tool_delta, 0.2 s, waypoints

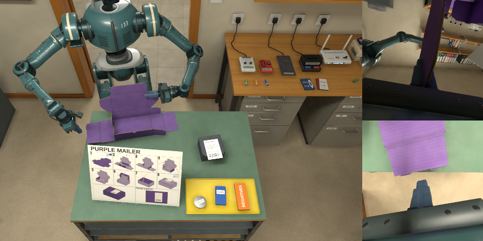R -516 1325 886, 28 96 5, 23 -2 -97, 0. L -159 1206 1044, -97 -7 -22, 23 -2 -97, 3. Base. Camera 2269, 2 81 59, 100 -2 0

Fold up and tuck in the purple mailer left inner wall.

R501500501500500500500 L510500496500498500497 B500500500
